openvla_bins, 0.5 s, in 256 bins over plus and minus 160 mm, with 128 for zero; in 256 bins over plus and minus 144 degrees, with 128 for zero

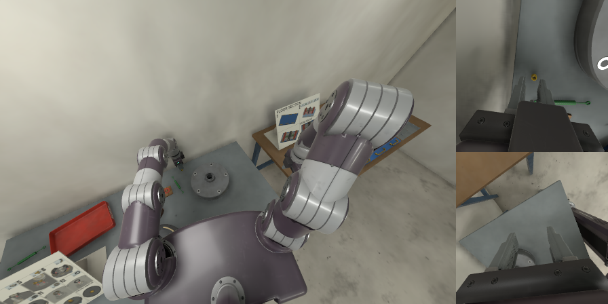R 270 93 677, 0 59 81, 17 80 -58, 54. L -313 91 1000, 0 59 81, 49 71 -51, 24. Base. Camera 913, 0 -59 -81

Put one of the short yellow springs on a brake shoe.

128 128 128 128 128 128 147 128 141 139 128 128 128 65 128 128 128
